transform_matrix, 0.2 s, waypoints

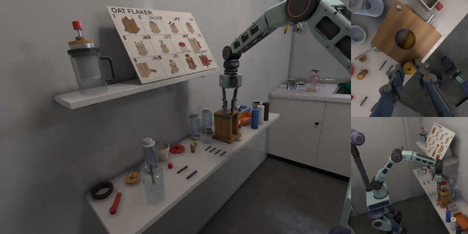R 578 -179 182, 2 7 -100, -62 -78 -7, 25. Base. Camera 108 597 480, 71 -62 -33, -68 -73 -11
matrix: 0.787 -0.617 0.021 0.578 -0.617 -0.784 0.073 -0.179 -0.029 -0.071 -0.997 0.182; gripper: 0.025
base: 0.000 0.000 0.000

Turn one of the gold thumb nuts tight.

matrix: 0.786 -0.618 0.024 0.580 -0.618 -0.783 0.076 -0.177 -0.028 -0.075 -0.997 0.183; gripper: 0.016
